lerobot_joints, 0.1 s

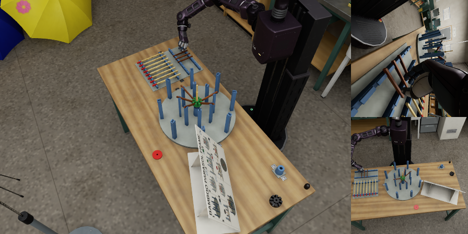R joints 75 75 -113 63 159 -63 -158, 426 -427 51, 49 11 -87, -22 98 0, 15, tips 12 26 105, 20 53 105, 5 53 105, -9 33 56, -18 32 50. Torso joints 662. Base. Camera 798 999 1310, -12 -58 -81, -96 28 -6
{"j1.pos": 74.6, "j2.pos": 74.7, "j3.pos": -113.1, "j4.pos": 63.4, "j5.pos": 158.9, "j6.pos": -62.8, "j7.pos": -158.0, "grip.pos": 19, "thumb_x.pos": 12.4, "thumb_y.pos": 25.6, "thumb_z.pos": 104.6, "index_x.pos": 20.3, "index_y.pos": 52.9, "index_z.pos": 105.5, "middle_x.pos": 5.3, "middle_y.pos": 53.2, "middle_z.pos": 105.4, "ring_x.pos": -8.6, "ring_y.pos": 33.4, "ring_z.pos": 55.6, "little_x.pos": -17.7, "little_y.pos": 32.3, "little_z.pos": 49.9, "t1.pos": 662.0, "forward.pos": 0.0, "left.pos": 0.0, "turn_left.pos": 0.0}

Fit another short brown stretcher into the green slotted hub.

{"j1.pos": 72.0, "j2.pos": 73.0, "j3.pos": -112.5, "j4.pos": 60.6, "j5.pos": 160.9, "j6.pos": -63.1, "j7.pos": -160.2, "grip.pos": 19, "thumb_x.pos": 12.7, "thumb_y.pos": 25.1, "thumb_z.pos": 104.7, "index_x.pos": 20.3, "index_y.pos": 52.9, "index_z.pos": 105.5, "middle_x.pos": 5.3, "middle_y.pos": 52.6, "middle_z.pos": 105.4, "ring_x.pos": -8.6, "ring_y.pos": 33.4, "ring_z.pos": 55.7, "little_x.pos": -18.1, "little_y.pos": 32.3, "little_z.pos": 49.2, "t1.pos": 661.9, "forward.pos": 0.1, "left.pos": 0.1, "turn_left.pos": 0.0}
